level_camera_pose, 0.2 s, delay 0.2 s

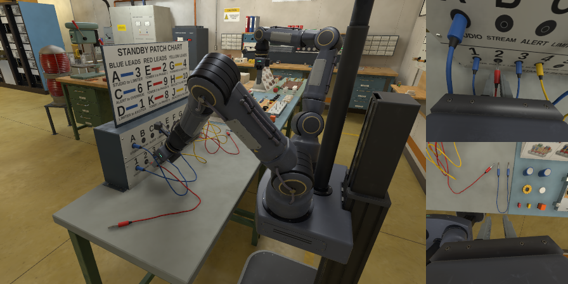R 242 232 1236, 0 100 0, 30 0 95, 25. L -219 466 791, -60 74 30, 44 0 90, 12. Base. Camera 544, 0 43 90, 100 -1 0
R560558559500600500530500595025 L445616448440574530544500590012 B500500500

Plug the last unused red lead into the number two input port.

R561558559 L439616451439573530544500590000
